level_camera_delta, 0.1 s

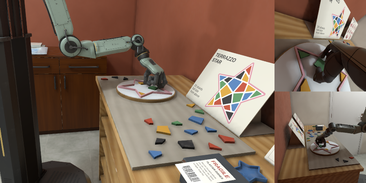R 117 373 1126, 0 100 -1, 81 -1 -59, 24, tips 22 26 129, 23 86 131, 8 52 88, -13 48 78. Base. Camera 409, 2 34 94, 100 -7 0

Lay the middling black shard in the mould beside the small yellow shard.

R499492501500500500501t500500500i499500499m500501501r500500501
